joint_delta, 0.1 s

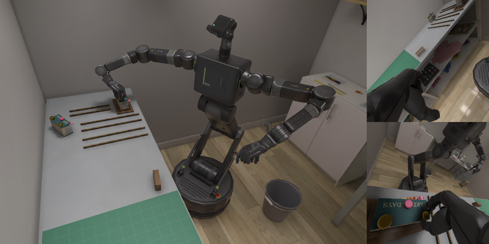R joints 72 78 -87 56 120 -103 -139, 303 -582 920, 0 1 -100, -43 90 0, 22, tips 15 28 125, 24 65 126, 6 65 126, -10 40 66, -22 39 60. L joints 43 100 -59 118 115 -42 -44, 327 377 967, 0 0 -100, -64 77 0, 52, tips 15 -1 124, 15 -93 125, 6 -44 74, -9 -40 66, -21 -39 60. Torso joints 338. Base. Camera 1196 576 1811, -66 -45 -61, -60 80 6

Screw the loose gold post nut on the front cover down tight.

R500500500500500501501484t500501499i500496500m500497500r500500500l500500499 L500500500500500500500501t500500500m500500500r500500500l500500500 B500500500
